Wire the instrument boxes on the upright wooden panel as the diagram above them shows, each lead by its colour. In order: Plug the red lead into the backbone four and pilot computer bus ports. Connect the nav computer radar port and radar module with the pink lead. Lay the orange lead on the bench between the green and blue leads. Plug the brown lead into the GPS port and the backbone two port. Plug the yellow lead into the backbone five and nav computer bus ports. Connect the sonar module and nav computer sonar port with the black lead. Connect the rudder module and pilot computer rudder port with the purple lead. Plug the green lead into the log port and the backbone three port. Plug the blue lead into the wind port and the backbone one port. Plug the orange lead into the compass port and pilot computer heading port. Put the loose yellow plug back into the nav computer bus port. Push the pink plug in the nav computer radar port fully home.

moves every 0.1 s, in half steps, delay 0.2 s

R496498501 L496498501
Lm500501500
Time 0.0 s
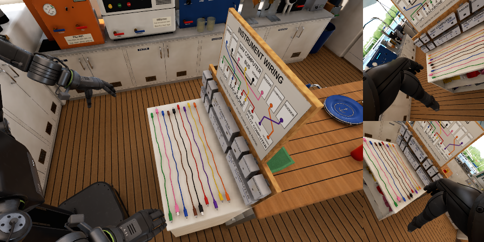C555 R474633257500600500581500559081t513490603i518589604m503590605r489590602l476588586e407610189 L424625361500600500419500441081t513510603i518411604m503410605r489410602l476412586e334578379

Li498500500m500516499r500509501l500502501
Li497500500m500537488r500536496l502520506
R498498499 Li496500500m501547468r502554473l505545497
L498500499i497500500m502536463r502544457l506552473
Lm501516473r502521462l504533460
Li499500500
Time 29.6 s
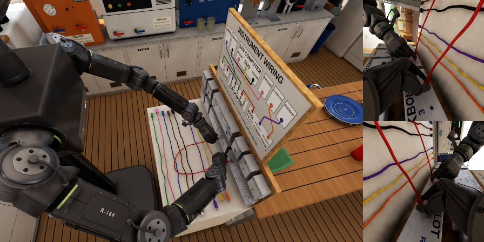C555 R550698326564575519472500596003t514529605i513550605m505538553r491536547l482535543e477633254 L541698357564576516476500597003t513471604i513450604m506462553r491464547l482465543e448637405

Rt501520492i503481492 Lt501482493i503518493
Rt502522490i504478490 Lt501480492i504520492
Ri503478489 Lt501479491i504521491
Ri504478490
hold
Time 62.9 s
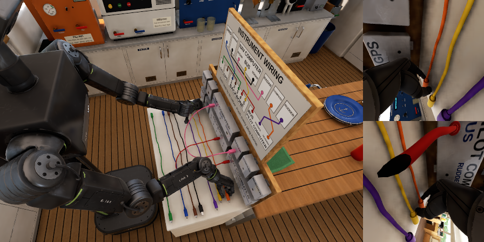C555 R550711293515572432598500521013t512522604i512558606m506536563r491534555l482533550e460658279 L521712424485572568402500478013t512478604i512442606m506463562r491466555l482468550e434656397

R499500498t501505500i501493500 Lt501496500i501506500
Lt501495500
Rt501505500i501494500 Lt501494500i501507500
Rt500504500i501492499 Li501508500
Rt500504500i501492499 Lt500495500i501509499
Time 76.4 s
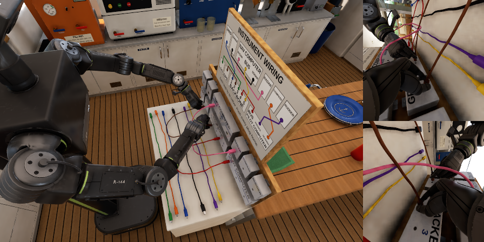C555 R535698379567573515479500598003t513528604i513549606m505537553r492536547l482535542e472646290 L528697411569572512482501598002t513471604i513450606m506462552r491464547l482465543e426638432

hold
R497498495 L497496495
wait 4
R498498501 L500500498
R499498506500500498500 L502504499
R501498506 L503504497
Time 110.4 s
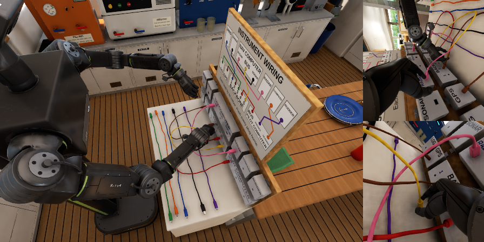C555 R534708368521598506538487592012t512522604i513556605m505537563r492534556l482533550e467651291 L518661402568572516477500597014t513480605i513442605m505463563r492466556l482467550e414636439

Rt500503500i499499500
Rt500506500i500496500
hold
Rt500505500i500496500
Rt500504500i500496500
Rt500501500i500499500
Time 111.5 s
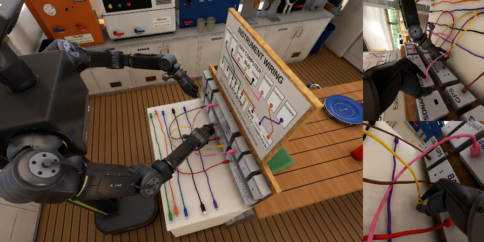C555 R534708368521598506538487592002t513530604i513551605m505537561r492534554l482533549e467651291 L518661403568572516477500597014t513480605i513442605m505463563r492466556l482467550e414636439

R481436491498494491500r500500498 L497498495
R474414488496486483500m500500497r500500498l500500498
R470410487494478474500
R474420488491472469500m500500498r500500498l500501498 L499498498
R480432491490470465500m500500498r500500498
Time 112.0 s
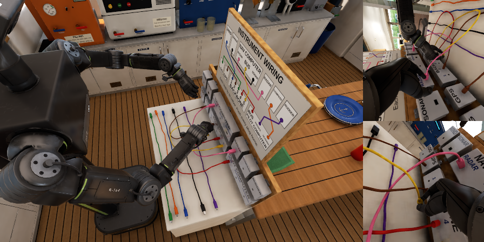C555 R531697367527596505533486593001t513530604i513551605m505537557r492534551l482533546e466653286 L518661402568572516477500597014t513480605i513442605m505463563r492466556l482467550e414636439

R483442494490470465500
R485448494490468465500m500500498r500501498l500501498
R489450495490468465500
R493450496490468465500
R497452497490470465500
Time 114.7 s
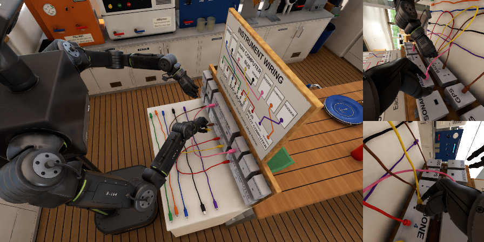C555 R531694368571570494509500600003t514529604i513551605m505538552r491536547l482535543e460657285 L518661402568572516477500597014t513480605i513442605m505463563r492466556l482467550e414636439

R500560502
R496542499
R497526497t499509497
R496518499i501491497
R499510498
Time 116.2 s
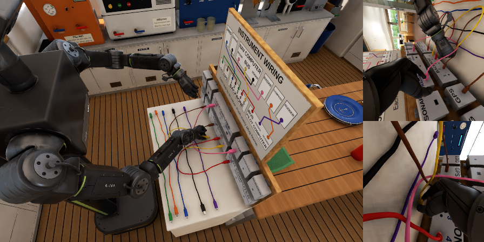C555 R531711369571570491513500599003t512530604i513551605m505538552r491536547l482535543e457658292 L518661402568572516477500597014t513480605i513442605m505463563r492466556l482467550e414636439

R499486496i504478490l500500499
R499470494m500501500
R496432493500496500500
R492398490500488500500
R489374485500478500500
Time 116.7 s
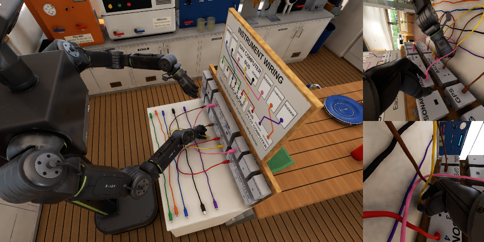C555 R531710369571570491513500599001t511531604i514550605m505537553r491536547l481535543e457658291 L518661402568572516477500597014t513480605i513442605m505463563r492466556l482467550e414636439

R488366483500468500500
R490366483500460500500
R491372486500456500500
R498392489500460500500
R502416492500470500500
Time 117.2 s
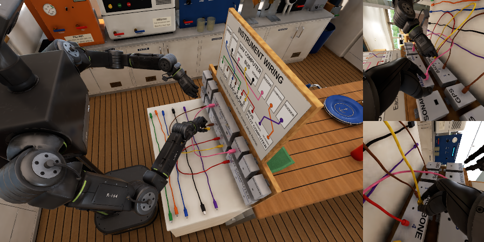C555 R530683367572570504494500600001t510531604i515550605m505538553r491536547l481535542e469651274 L518661402568572516477500597014t513480605i513442605m505463563r492466556l482467550e414636439

R503450497
R500474498501492502500
hold
hold
hold
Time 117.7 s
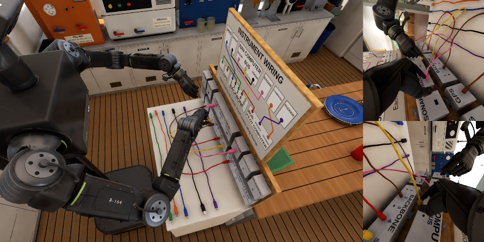C555 R530669366570570516477500597001t509531604i515550605m505538553r491536547l481535542e476644269 L518661402568572516477500597014t513480605i513442605m505463563r492466556l482467550e414636439

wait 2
R499498498
R500498498
R512498501500506498500
R523498506500510498500
R531498507500514498500
R531496507500514498500
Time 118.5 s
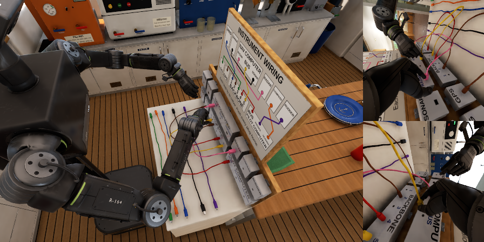C555 R531669366570570516478500598001t509531604i515550605m505538553r491536547l481535542e476644271 L518661402568572516477500597014t513480605i513442605m505463563r492466556l482467550e414636439

R525496506501512496500
R518496504500510498500
R510496502t506522490i503477489
hold
hold
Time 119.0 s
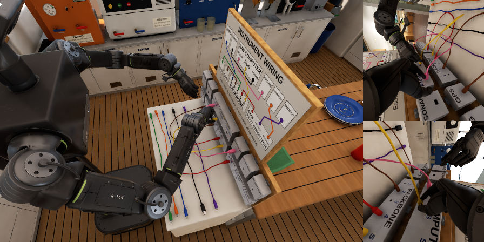C555 R537669368572569510487500599001t509531604i515550605m505538553r491536547l481535542e476644275 L518661402568572516477500597014t513480605i513442605m505463563r492466556l482467550e414636439

R499498498500500498500
hold
hold
hold
hold
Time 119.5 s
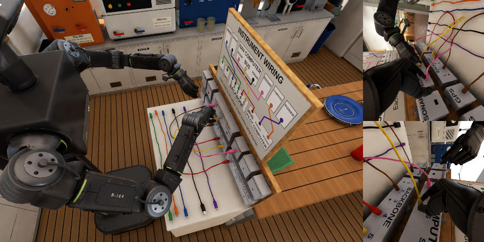C555 R537669368572568509488500599001t510531604i513550605m505538553r491536547l481535542e476644275 L518661402568572516477500597014t513480605i513442605m505463563r492466556l482467550e414636439

R499500498500498502500
R500502498499496504500
R502500499
R504500499
R506498499
R508498500
hold
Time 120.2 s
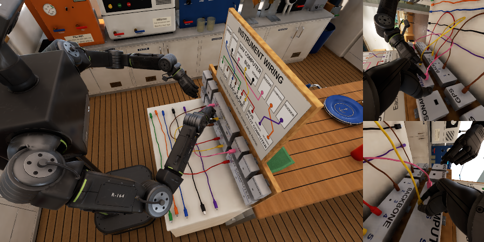C555 R538669368571570510486500599001t510531604i513550605m505538553r491536547l481535542e477643276 L518661402568572516477500597014t513480605i513442605m505463563r492466556l482467550e414636439

hold
Rt503522490
hold
hold
hold
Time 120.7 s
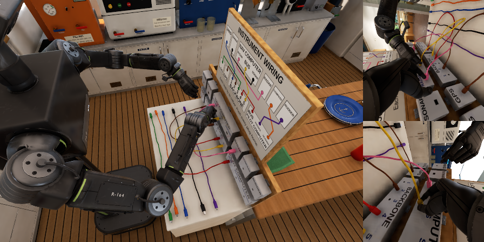C555 R539669369571570510486500599001t511531604i513550605m505538553r491536547l481535542e478643276 L518661402568572516477500597014t513480605i513442605m505463563r492466556l482467550e414636439

R505498497t504525488i505474487
R509498496t504526488
R511498496i505473487
R513500497
R515500497
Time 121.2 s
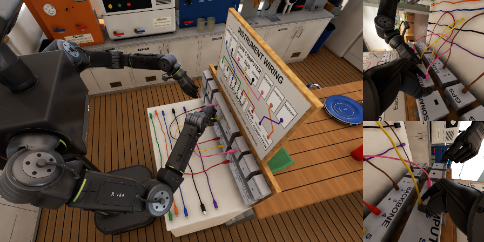C555 R539669369571570510486500599001t510531604i513550605m505538553r491536547l481535542e478642276 L518661402568572516477500597014t513480605i513442605m505463563r492466556l482467550e414636439

R517500498
R517500498
R519500498
hold
hold
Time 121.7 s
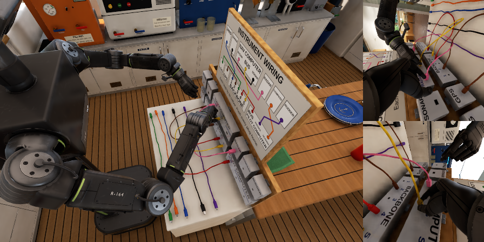C555 R540669369571570510486500599001t510531604i514550605m505538553r491536547l481535542e479642277 L517661402568572516477500597014t513480605i513442605m505463563r492466556l482467550e415636439

R505500497
R501500496
hold
hold
hold
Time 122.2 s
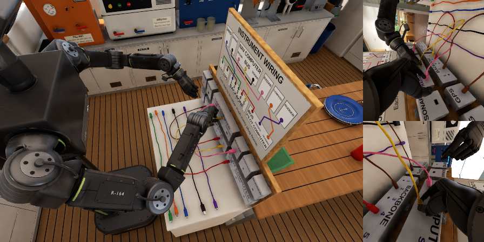C555 R541669369571570510486500599001t510531604i514550605m505538553r491536547l481535542e479642277 L518661402568572516477500597014t513480605i513442605m505463563r492466556l482467550e415636439

hold
R503500497t501514495i502486494
Rt501500500i500499500
Rt500499500i500501500
Rt500498500i500501500
Rt500498500i500501500
Rt500497500i500502500
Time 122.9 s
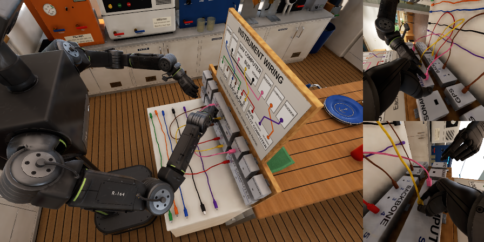C555 R541669369571570510486500599004t510529604i514553606m505538553r491536547l481535542e479642277 L518661402568572516477500597014t513480605i513442605m505463563r492466556l482467550e414636439

Rt501492500i499506499m500499503r500498502l501499503
Rt502493500i499507499m500500504r500499503
Ri499504499m500500505r500498505l501499505
Ri499500500m500500505r500500504l500499503
R488496497t501499500m500500503r500500502
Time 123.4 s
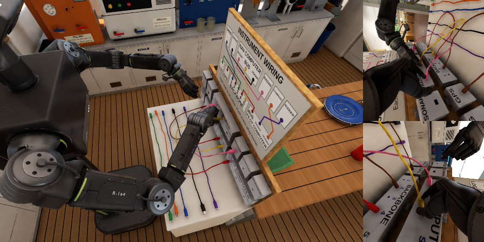C555 R541669369571570510486500599014t511522604i513559605m505538556r491535549l482534545e479642277 L518661402568572516477500597014t513480605i513442605m505463563r492466556l482467550e414636439

R469490493m500500502r500500502l500500501
R457472475m500500502l501500501 L492498498502492500500
R457448449500502500500l501500501 L484500500502478500500
R461438421500510500500r500500502l501500501 L472502504502466499500
R463444397500522500500m500500501l500500502 L468508507502456499500
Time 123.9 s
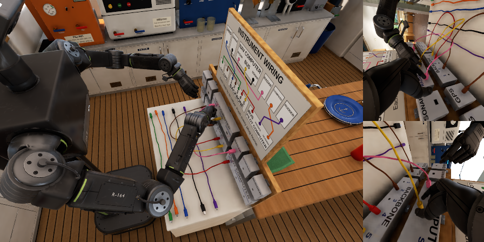C555 R538668368571570510486500599015t512520604i512559605m505537560r491534553l482533548e477643275 L518661403568572516476500597014t513480605i513442605m505463563r492466556l482467550e414636439

R461466386498536500500 L463514510502452499500
R460490382498544500500r500499501 L460520511502450499500
R460512384499548498500 L458524513503450497500
R461528388499548498500 L457530515503450497500
R462538390499550498500 L456534514505450497500
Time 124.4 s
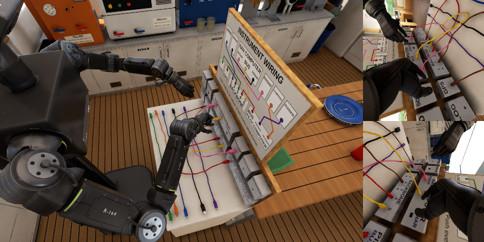C555 R529659345572570496506500600015t512520604i512558605m505537562r491534556l482533550e469647256 L510664405558571539446499584014t513480605i513442605m505463563r492466556l482467550e405643436

R464544393497550497500 L456538514504450499500
R465550395496550499500 L457540515504450499500
R469554398497550497500 L458544513504450499500
R474558401499550498500 L460546511504450499500
R478560404497550497500 L461548509504450499500
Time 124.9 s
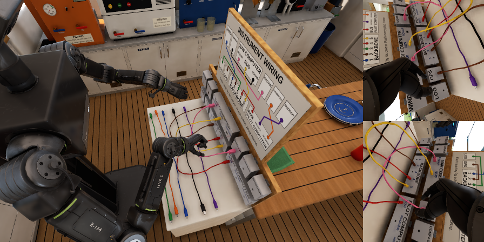C555 R521667322566569470540501592015t512520604i512558605m505537562r491533556l482533550e454653245 L501671409542570558420499559014t513480605i513442605m505463563r492466556l482467550e396654425

R481560407496550499500 L463550508504450499500
R484562410497550497500e432524500 L465554508504450499500
R490562413499550498500e422534518 L470556507504450501500
R495564419499550498500e415542539 L472556506504450501500
R502564424497550497500e421544557 L477556503502450499500e508532405
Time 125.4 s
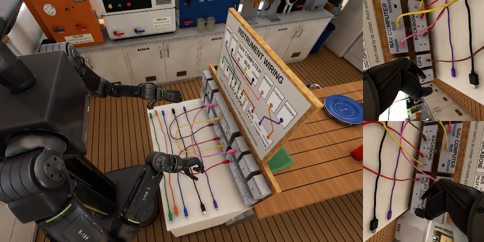C555 R517679303554568450567501574015t512520604i512558605m505537562r491533556l482533550e444656242 L493681412521568570405499530014t513480605i513442605m505463563r492466556l482467550e392661412

R506566430496550499500e431542574 L482558500502450499500e513528402
R513566437496548499500e444538587 L486560497502450499500e524522407
R517568445498548500500e463532596 L491562494504452501500e536516410
R518562459499544498500e489522580 L497556493504456501500e541510423
R514552475499536498500e509510556 L499548494502464500500
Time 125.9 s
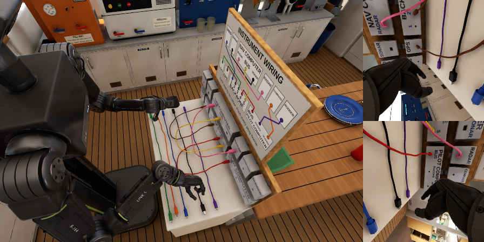C555 R517692287534567434589501546015t512520604i512558605m505537562r491533556l482533550e428664253 L488693413495567574400499494014t513480605i513442605m505463563r492466556l482467550e394667394

R509534488499524498500e518504529 L501534494502476500500
R503518495498512500500e513500513
R498506500e507500506
Re503500503
hold
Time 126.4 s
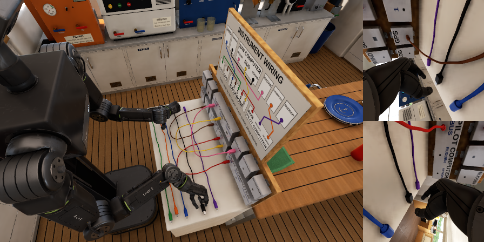C555 R520702281518566427597500524015t512520604i512558605m505537562r491533556l482533550e428667264 L487702412477565572405500470014t513480605i513442605m505463563r492466556l482467550e400668383

hold
hold
hold
R500500502 L498500501
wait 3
R501520504500494500500 L501524502500504498500
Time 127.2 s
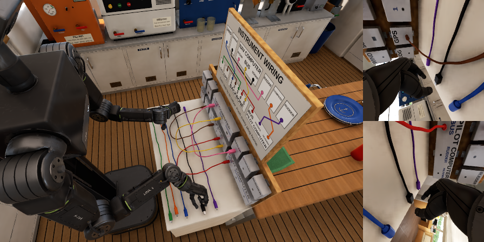C555 R520703281517566427597500523015t512520604i512558605m505537562r491533556l482533550e428667264 L487702412477565572405499470014t513480605i513442605m505463563r492466556l482467550e400668383

R504542507500488498500 L503546503500506498500
R505552505500488498500 L503556503
R503544503 L501546502498504500500
R500526502
R498512501 L498512500
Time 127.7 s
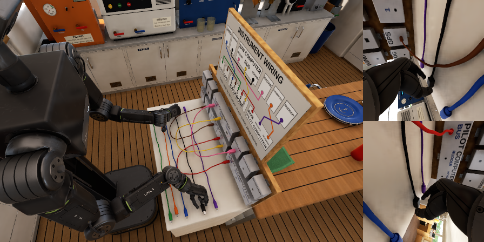C555 R521710282522566428596500529015t512520604i512558605m505537562r491533556l482533550e429667264 L488710413479565573404500472014t513480605i513442605m505463563r492466556l482467550e401668383

hold
R498500500
hold
Rt501502500i501498500 Lt501496500i500502500
Rt501504500i501496500 Lt500494500i500505500
Ri500496500
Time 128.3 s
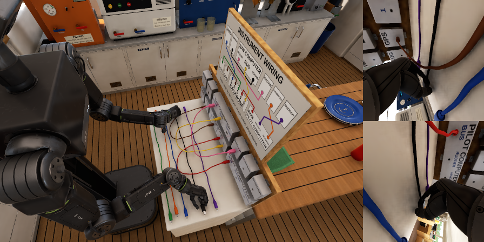C555 R521712282522566428596500529015t512520604i512558605m505537562r491533556l482533550e429667264 L488712413480566572404500473014t512479605i513442605m505463563r492466556l482467550e401668384

Rt500504500i500495500 Lt501495500i501506500
Rt500503500i500495500 Lt501495500i501506500
Rt501503500i501495500 Li501507500
Rt501503500i501494500 Lt501495500i501508500
Rt501503501i501494500 Lt501495499i501508498
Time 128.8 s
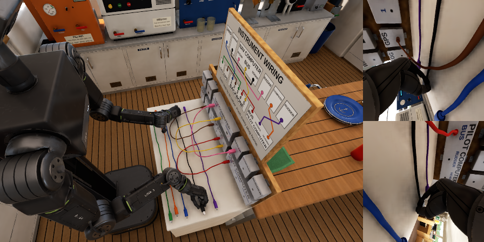C555 R521711282522566428596499529008t512525604i513554606m505537562r491533556l482533550e429667264 L488712413480566572404500473005t512473605i512445606m505464563r492466556l482467550e401668384

Rt501503499i501494498 Lt502487495i503516494m500500498r500500498l500500498
Rt501512496i502486495m500499498r500500498l501500498 Lt503478491i505524489m500500497
Rt502520491i504479490m500500497 Lt503476489i505525488r500500497l501500498
Rt503523491i504478490r500500497 Li505525488m500500497l501500498
R498498500t503523491i505477489m500500497l501500498 L496498501t503476490r500500498
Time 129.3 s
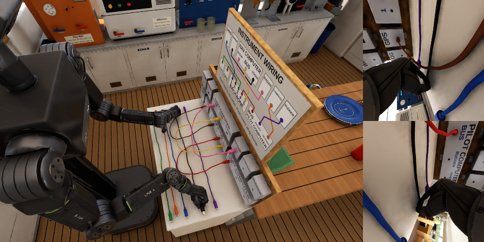C555 R521711282522566428596499529004t512527604i513550605m505537560r491533554l482533549e429667264 L488712413480566572404500473002t512471604i513448606m505463560r492466553l482467548e401668384

R498486501r500500498 L496486499m500500497r500500498l500500498
R498466501m500500497r500500498l500500498 L496468499r500500498l500500498
R493432503t502516495i503484494r500500498l500500498 L495434497t502480492i504521491m500500497r500500498
R481406502500498500500t501510497i502490497m500500497r500500498e479500493 L485408492500502500500t501486495i502515495r500500498l500500498
R452406495498494500500t501512496i502488496r500500498l500500498e447500487 L458406486500508500500t501487496i502514496m500500498r500500498
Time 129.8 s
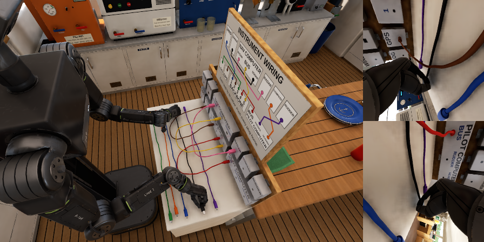C555 R521707282522566428596500529004t512527604i513550605m505537556r491533551l482533546e428667264 L488707413480566572404500473003t512471604i513449606m505463557r492466550l482467546e400668384

R421422485498488500500t502514495i502486494m500500498r500501498e413498483 L428420481502516500500t502485494i503516494m500500498r500499498l500499498
R402450479498480500500t502516494i503483493m500500498r500501498l500501498e388490469 L409448478502526500500t502482494i503519493m500500498
R399468476498474500500t502518493i503481492m500501498 L404470479502534500500t502480492i504521491
R405484477498470500500t502521492i503479491r500501499 L410486481502540500500t502477491i504523490m500499498r499499499l500499499
R414494482498468500500t503523491i504477490r500501499l500501499 L420496483502544500500t503475489i505525489
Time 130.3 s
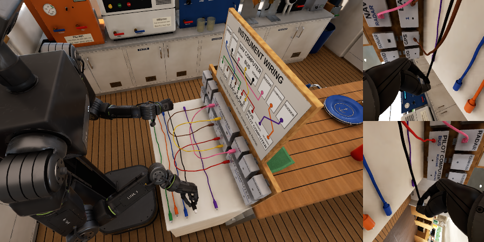C555 R508692280528566430593500537004t513527604i514550605m506537554r492534549l482534544e416667260 L477692409488566574401500483003t512471605i513449606m505463554r492466548l482466543e388668385

R420500483500466500500i504477490 L426500482500544500500
R426498484502466500500r500501499 L430498483498542500500r500499499
R441480498509472496500 L450480486494534492500t504476490
R461462515518478494500 L474460490487526487500
R486454532529480490500 L503454495478522478500e472460559
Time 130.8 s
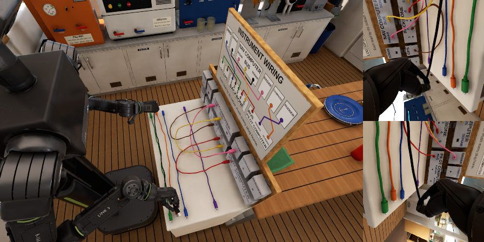C555 R490690277546566441580498560004t513528604i514550606m506538552r492535547l482535543e395655240 L460691405514566574401502517003t512471604i513449606m505462552r491464547l482465543e360657400

R509460541534480487500 L523460499474522473500t503478491i504522490e486466560
R522468544538478486500 L534470502472522471500t503480492i504520492
R528472546541478485500 L538474503471522468500t503478491i504523490
R530474546541476485500 L538476503471522468500t504476489i502525488
R530476548541476485500 L536478503471524468500t506476490
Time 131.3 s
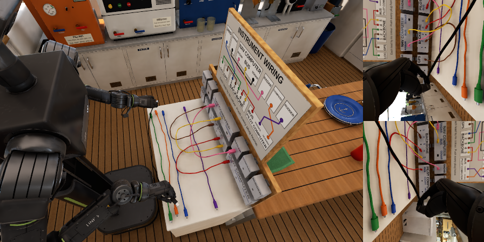C555 R491682286559573466569476568004t512528604i514550606m506538552r492536547l482535543e395651234 L465683404538573557408524530002t510470604i518449606m505462552r492464547l482465542e357650412

R532480549541476485500 L536480503470524470500t508476490
R534480549541476485500 L538480503470524470500t508476490i504524489
R537482550541478485500 L538482503470522470500
R537482550540478487500 L540482503472522469500t505478491i504522491
R539484550540476487500 L540484503472522469500t503480492i503519492
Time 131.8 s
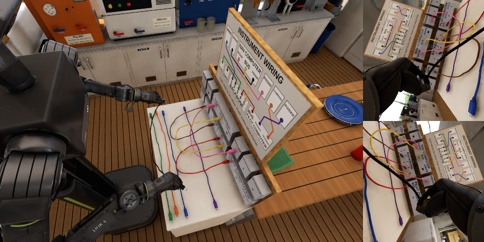C555 R498678298570571498553449568004t512528604i514550606m506538552r492536547l482535543e400652233 L474678404562572532422551537003t513471605i513449606m505462552r492464547l482465542e357647417

R539486552541476485500t505523490 L542484504471524468500t501486496i502512496
R540486555541476485500 L545486502471524468500t501488496i502511496
R540488557541476485500 L546486505471524468500i502512496
R542488557541476485500 L550488508471522468500
R543490560541476485500 L552488508471522468500
